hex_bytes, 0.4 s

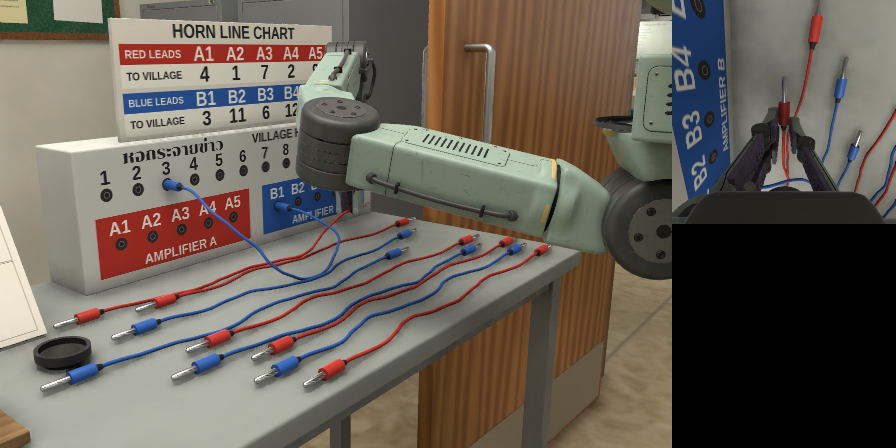R 26 262 1172, 3 100 5, 83 0 -56, 12. Base. Camera 324, 0 25 97, 100 1 0

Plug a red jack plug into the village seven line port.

6E681F6398367F9484FEF800800800
